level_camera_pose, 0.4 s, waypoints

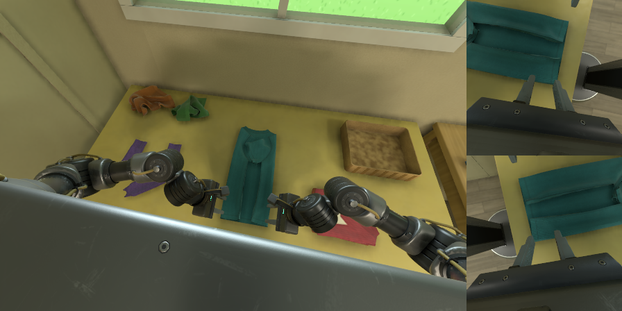R 126 687 166, -39 90 20, 19 -14 97, 40. L -42 687 196, 44 90 5, -18 14 -97, 37. Base. Head 12 60. Camera 1567, 0 87 50, 100 0 0
R532672291461590520519486597040 L490672299544590505482514403037 B500500500 E500500

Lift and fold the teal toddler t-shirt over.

R530675291461590520519486597037 L492675298544590505482514403037
